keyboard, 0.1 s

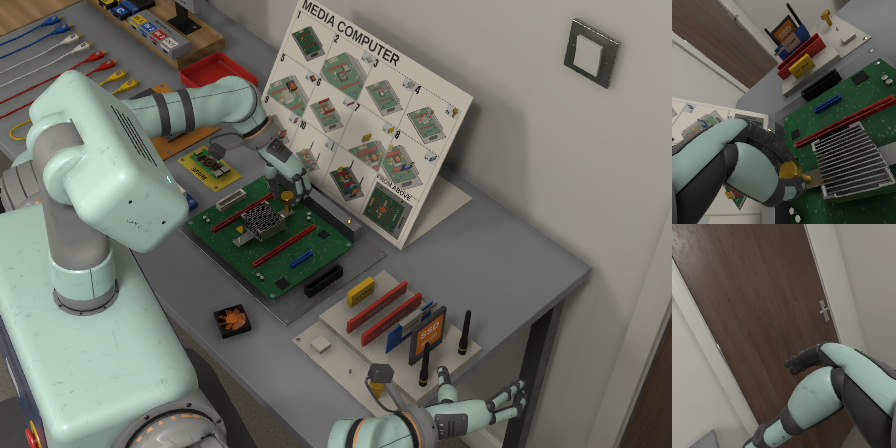R 194 1049 739, 34 34 87, 94 -11 -33, 81, tips 13 -10 103, 18 89 104, 3 90 105. L -75 1242 1264, 0 100 0, -92 0 40, 16, tips 14 -24 104, 18 -53 105, 3 -53 105. Base. Camera 1306, 1 72 69, 100 -1 0

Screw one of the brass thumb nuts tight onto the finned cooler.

L> e13 x15
